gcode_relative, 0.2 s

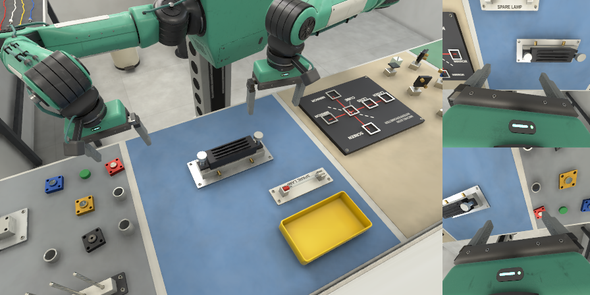R 395 -552 151, -2 17 -98, -31 -94 -16, 110. L 497 -188 172, 0 0 -100, -33 -94 0, 110. Base. Camera 823 -555 606, -52 33 -79, 55 83 -1

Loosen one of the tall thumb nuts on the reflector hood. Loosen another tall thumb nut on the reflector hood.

T1 G91 G1 X11.1 Y21.4 Z-5.2 A-0.2 B0.3 C-1.1 S110.0
